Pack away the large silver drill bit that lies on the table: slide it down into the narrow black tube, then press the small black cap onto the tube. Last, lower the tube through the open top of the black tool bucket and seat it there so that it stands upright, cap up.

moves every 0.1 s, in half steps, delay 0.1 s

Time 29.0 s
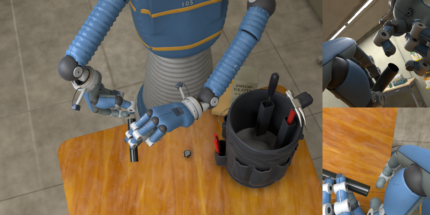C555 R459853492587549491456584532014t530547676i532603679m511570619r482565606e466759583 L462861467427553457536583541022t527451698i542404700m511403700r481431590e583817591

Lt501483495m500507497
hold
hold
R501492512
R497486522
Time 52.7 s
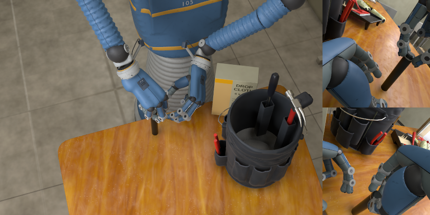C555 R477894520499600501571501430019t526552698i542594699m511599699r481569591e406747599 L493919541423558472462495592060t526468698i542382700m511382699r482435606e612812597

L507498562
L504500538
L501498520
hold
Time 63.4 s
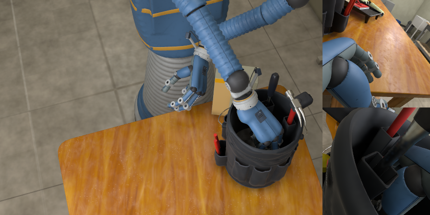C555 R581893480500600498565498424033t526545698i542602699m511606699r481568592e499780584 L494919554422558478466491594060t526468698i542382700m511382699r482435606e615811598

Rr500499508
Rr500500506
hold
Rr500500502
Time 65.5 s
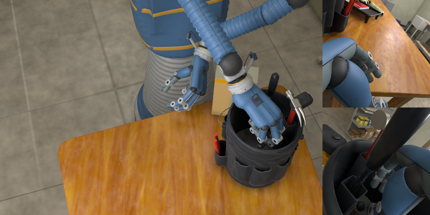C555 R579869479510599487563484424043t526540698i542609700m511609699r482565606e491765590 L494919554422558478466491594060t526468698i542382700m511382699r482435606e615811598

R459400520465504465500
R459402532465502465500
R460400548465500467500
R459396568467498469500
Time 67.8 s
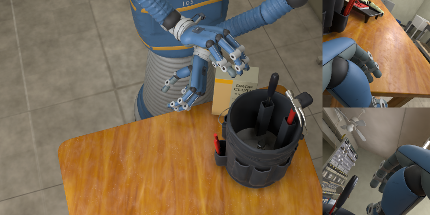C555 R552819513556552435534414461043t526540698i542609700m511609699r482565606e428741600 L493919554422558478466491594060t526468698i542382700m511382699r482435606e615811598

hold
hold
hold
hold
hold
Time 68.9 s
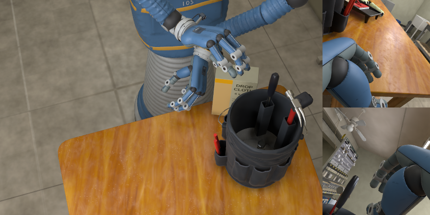C555 R553819513556552435534414461043t526540698i542609700m511609699r482565606e429741600 L494919554422558478466491594060t526468698i542382700m511382699r482435606e615811598

done
